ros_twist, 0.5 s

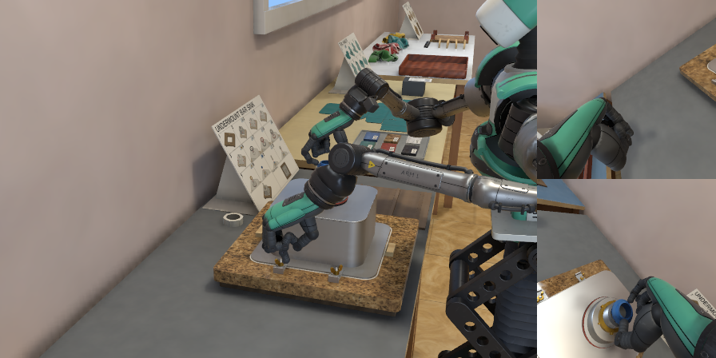R 450 -32 1016, -1 2 -100, 95 33 0, 19, tips 17 23 106, 17 70 108, 6 45 62, -10 43 56, -22 42 50. L 421 415 1003, 1 0 -100, -100 -9 -1, 0, tips 22 -44 81, 17 -48 125, 6 -43 75, -10 -40 66, -22 -38 60. Base. Camera 168 1330 1513, 28 -89 -36, -95 -30 0

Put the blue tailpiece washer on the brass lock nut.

right_twist: {linear: {x: -0.001, y: -0.001, z: -0.009}, angular: {x: 0.00, y: 0.00, z: 0.00}}
right_gripper: {position: 0.004}
right_thumb: {thumb_x: 0.000, thumb_y: 0.000, thumb_z: 0.000}
right_index: {index_x: 0.000, index_y: 0.000, index_z: 0.000}
right_middle: {middle_x: 0.000, middle_y: 0.000, middle_z: 0.000}
right_ring: {ring_x: 0.000, ring_y: 0.000, ring_z: 0.000}
right_little: {little_x: 0.000, little_y: 0.000, little_z: 0.000}
left_twist: {linear: {x: 0.000, y: 0.000, z: 0.000}, angular: {x: 0.00, y: 0.00, z: 0.00}}
left_gripper: {position: 0.000}
left_thumb: {thumb_x: 0.000, thumb_y: 0.000, thumb_z: 0.000}
left_index: {index_x: 0.000, index_y: 0.000, index_z: 0.000}
left_middle: {middle_x: 0.000, middle_y: 0.000, middle_z: 0.000}
left_ring: {ring_x: 0.000, ring_y: 0.000, ring_z: 0.000}
left_little: {little_x: 0.000, little_y: 0.000, little_z: 0.000}
cmd_vel: {linear: {x: 0.000, y: 0.000}, angular: {z: 0.000}}
